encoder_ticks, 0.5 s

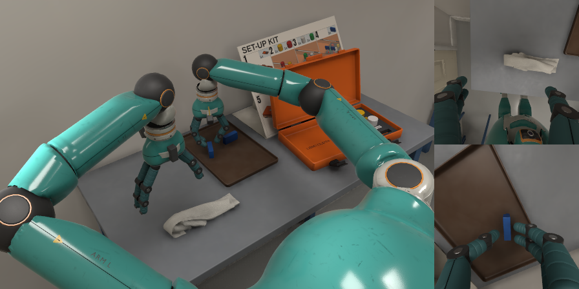R joints 121 51 -68 65 93 -101 -19, 641 -161 57, 0 1 -100, 49 87 1, 23, tips 0 -20 145, 12 20 147, -12 20 146. L joints 144 64 -77 108 -59 98 -12, 428 99 171, 0 0 -100, 0 -100 0, 126, tips 0 75 145, 12 -74 147, -12 -74 147. Torso joints 329. Base. Camera -138 377 744, 65 -47 -60, -62 -79 -5
3422,2623,1276,2784,3102,903,1836,23,0,-20,145,12,20,147,-12,20,146,3691,2780,1171,3277,1373,3167,1914,126,0,75,145,12,-74,147,-12,-74,147,329,0,0,2048

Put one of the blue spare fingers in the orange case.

3396,2624,1275,2798,3091,926,1841,21,0,-20,146,12,18,147,-12,19,146,3691,2780,1171,3277,1373,3167,1913,126,0,75,145,12,-74,147,-12,-74,147,329,0,0,2048
